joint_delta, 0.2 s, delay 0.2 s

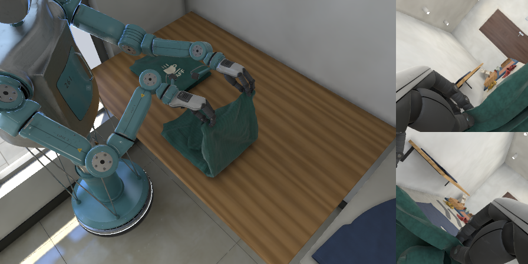R joints 53 18 -53 102 -16 -98 67, 593 -164 1093, 45 -23 -86, 77 -39 51, 1, tips 16 45 122, 19 60 125, 4 61 124. L joints 60 -5 -25 44 56 -25 -39, 729 -27 1083, 54 -39 -75, -60 45 -66, 0, tips 16 -44 122, 23 -57 126, 4 -53 124. Torso joints 393. Base. Camera 612 -790 1888, -5 59 -80, 100 1 -6

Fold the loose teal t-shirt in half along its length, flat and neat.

R486460493532504428495499t504524487i500480491m500493497 L445573466673373380696501t503475487i496522490m500508496 B500500500
